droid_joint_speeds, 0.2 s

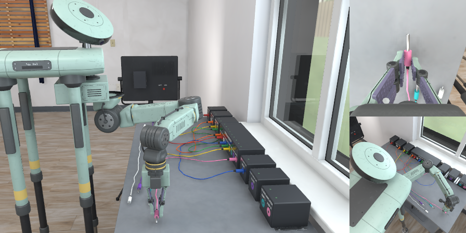R joints 20 99 87 110 -100 -89 -28, 344 -455 45, 0 0 -100, -98 20 0, 12. Torso joints 590. Base. Camera 203 -1256 597, 23 93 -29, 97 -24 0

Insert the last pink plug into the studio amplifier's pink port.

[-0.06, 0.15, -0.10, -0.20, -0.16, -0.08, -0.22, 1.00, 0.002, 0.000, 0.000, 0.00]
